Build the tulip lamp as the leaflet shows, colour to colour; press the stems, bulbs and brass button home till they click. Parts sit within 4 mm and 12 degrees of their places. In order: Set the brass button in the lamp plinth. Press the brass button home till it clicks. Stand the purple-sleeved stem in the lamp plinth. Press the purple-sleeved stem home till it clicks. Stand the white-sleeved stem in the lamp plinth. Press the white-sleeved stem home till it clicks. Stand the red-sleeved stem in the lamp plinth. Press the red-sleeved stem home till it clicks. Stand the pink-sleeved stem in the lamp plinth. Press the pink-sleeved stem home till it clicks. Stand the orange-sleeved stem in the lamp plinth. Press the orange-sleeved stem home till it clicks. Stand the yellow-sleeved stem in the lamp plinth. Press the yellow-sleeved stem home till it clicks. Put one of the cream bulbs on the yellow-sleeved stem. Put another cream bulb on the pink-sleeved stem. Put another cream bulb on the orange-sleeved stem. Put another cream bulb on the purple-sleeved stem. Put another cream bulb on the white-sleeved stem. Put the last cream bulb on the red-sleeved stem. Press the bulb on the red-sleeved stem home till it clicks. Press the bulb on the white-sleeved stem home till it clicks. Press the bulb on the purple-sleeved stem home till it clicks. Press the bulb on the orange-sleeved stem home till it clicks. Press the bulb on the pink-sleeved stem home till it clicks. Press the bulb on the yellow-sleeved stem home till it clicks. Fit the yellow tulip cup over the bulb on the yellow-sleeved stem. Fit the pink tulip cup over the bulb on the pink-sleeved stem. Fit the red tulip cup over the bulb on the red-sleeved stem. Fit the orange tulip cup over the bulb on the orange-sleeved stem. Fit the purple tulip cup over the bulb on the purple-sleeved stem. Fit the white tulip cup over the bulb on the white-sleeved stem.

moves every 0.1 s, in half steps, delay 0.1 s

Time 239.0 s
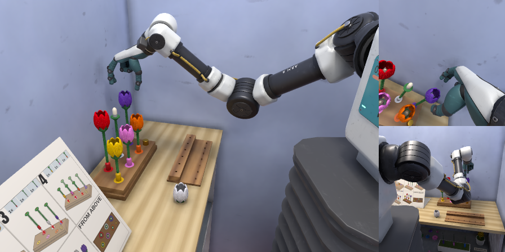C529 R453582466486599504404485525071t515504624i524589625m507589625r490540566l479539560e546583444

R558532421500468500500
R563544415501468498500
R564552413501470498500
R566556414500472497500
R566558414498472499500
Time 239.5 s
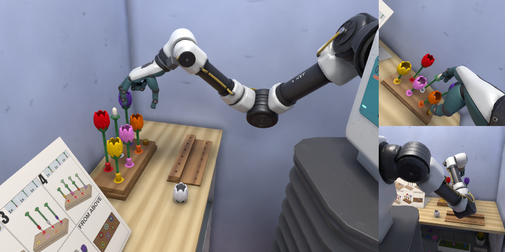C529 R468592446486599502401486499071t515504624i524589625m507589625r490540566l479539560e562593448

R564556416498472499500
R564558416498472499500
R563558417498472499500
R563560417498472499500
R565562419498470499500
